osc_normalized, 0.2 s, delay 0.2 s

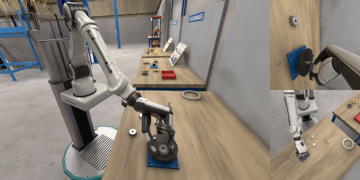R 747 -185 80, 49 -56 -67, 75 67 -2, 19, tips 22 39 176, 21 93 178, 10 64 89, -14 62 79, -31 59 72. Base. Camera 832 -486 470, -49 75 -45, 85 52 -5

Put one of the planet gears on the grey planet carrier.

[-0.004, 0.003, -0.032, 0.000, 0.000, 0.000, 0.95, 0.000, 0.000, 0.000, 0.000, 0.000, 0.000, 0.000, 0.000, 0.000, 0.000, 0.000, 0.000, 0.000, 0.000, 0.000, 0.000, 0.000, 0.000]
